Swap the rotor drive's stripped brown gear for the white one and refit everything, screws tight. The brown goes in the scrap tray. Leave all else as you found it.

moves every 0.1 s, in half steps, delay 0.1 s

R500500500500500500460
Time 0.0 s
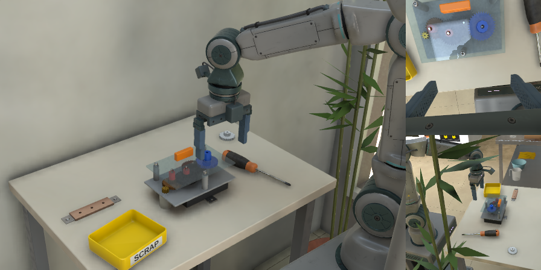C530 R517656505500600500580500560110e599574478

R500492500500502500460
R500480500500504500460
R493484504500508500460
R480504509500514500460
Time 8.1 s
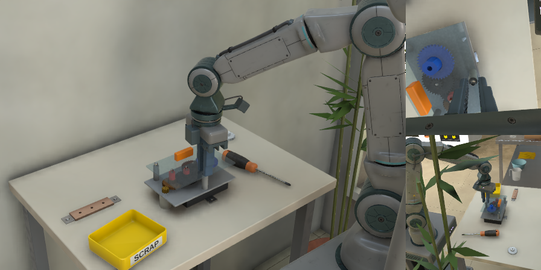C530 R509673509500600499538499408015e585577485

R500498500500524500500
hold
hold
R500500502
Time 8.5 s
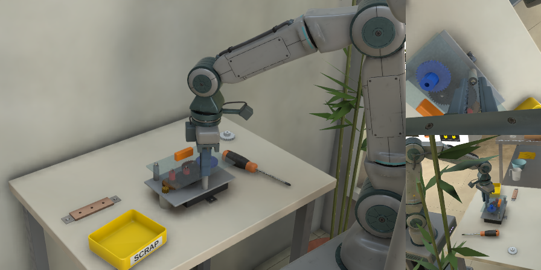C530 R509673509500600500510500400015e585577485

R500502502500500500485
hold
R500500502
hold
R500500502500492500500
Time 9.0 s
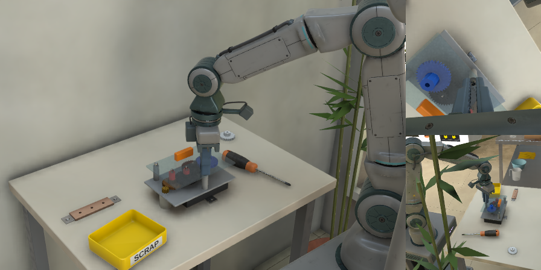C530 R509673509500600500510500400008e585577485

R500500502500454500500
R500500502500412500500
R500500502500392500500
R500500502500386502500
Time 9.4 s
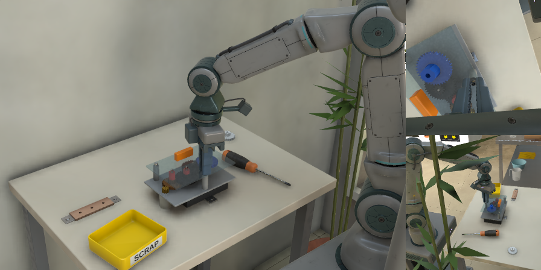C530 R509673509500600500541499409008e585577485

R500500502500386502500
R500500502500386500500
R499500502500388500500
R499500502500386500500
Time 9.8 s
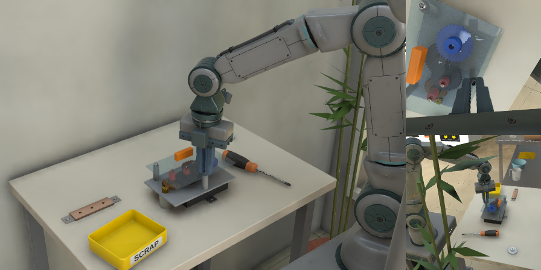C530 R509673509500600500595500469008e586577486

R499500502500386500500
R499500502500386500500
R499500502500388502500
R499500502500388502500
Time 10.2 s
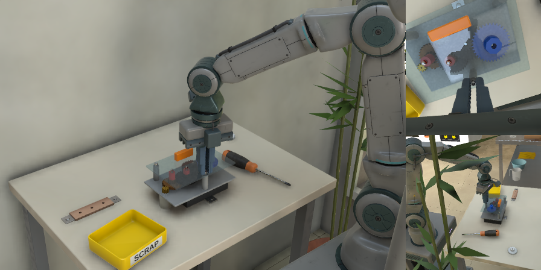C530 R509673509501600500587499550008e586577486

R499500502500386502500
R499500502500386500500
R499500502500386500500
R499500502500388500500
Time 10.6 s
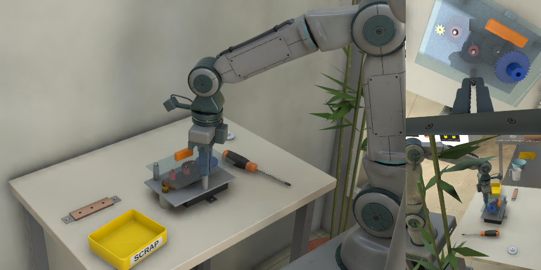C530 R509673509500600500522500598008e586577487

R499500502500388502500
R499500502500386502500
R499500502500386500500
R499500502500386500500
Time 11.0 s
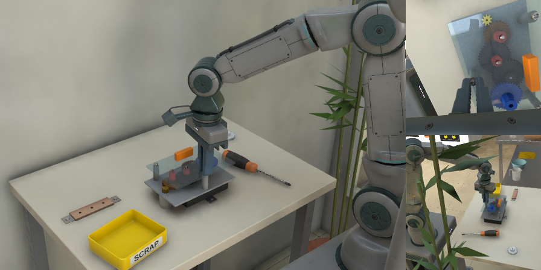C530 R509673509500600500443500582008e586577488

R499500502500386500500
R499500502499388502500
R499500502499388502500
R499500502500386500500
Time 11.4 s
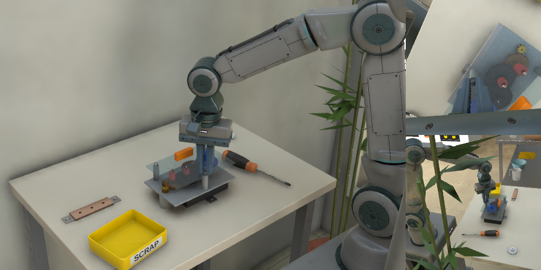C530 R509673509501600500401501513008e586577489

R500500502500386500500
R500502502500388502500
R500502502500388502500
R500502502500402500510
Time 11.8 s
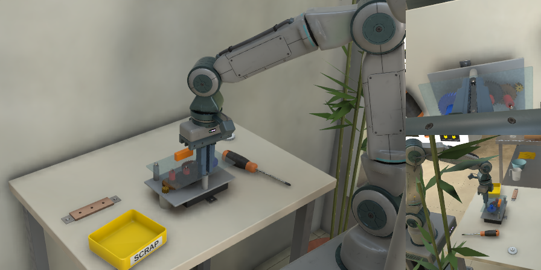C530 R509673509500600500424500435008e587577489

R500502502500478498507
R500500500500562500500
R500498498500604500500
R500500500500612500500
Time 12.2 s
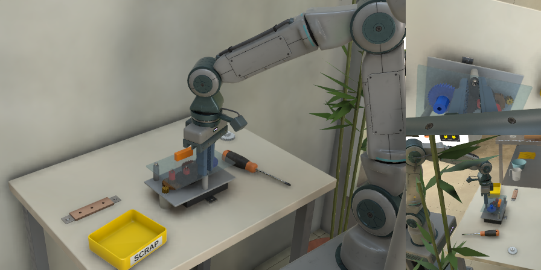C530 R509673509500600500437500423015e587577490

R500500500502612500500
R500500500502614500500
R500500498502614500500
R500500500500612500500
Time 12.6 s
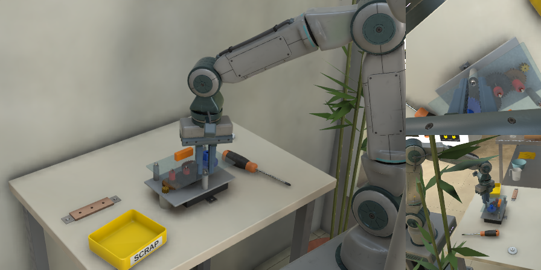C530 R509673509500600500400500495015e586577489

R500498500500612500500
R500498500500614500500
R500500500502614500500
R500500500502612500500
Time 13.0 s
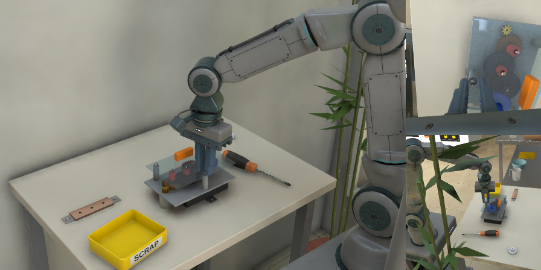C530 R509673509500600500429500570015e586577488

R500500500500612500500
R500500500500612500500
R500500502500614500500
R500500500500614500500
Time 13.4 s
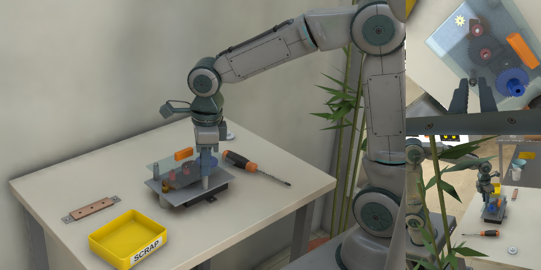C530 R509673509500600500504500600015e586577487

R500500500500612500500
R500500500500612500500
R500500500500612500500
R502500500500612500500
